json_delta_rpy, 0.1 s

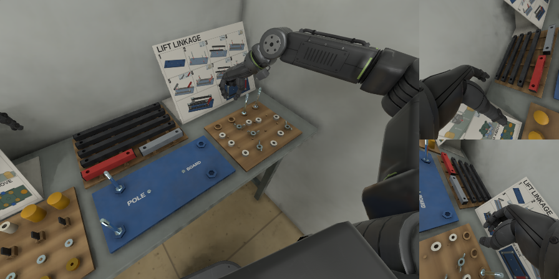R 566 -263 175, -1 2 -100, 70 72 1, 19, tips 13 23 105, 20 55 105, 5 55 105, -9 34 55, -18 33 50. L 528 321 223, 0 0 -100, -94 33 0, 81, tips 13 11 103, 20 -89 104, 5 -89 105, -8 -34 55, -18 -33 50. Base. Head -20 50. Camera 126 -27 540, 60 -22 -77, -34 -94 0

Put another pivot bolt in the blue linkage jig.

{"right": {"position": {"x": 12.4, "y": -21.4, "z": -6.5}, "rotation": {"roll": -0.2, "pitch": 0.1, "yaw": -1.9}}}
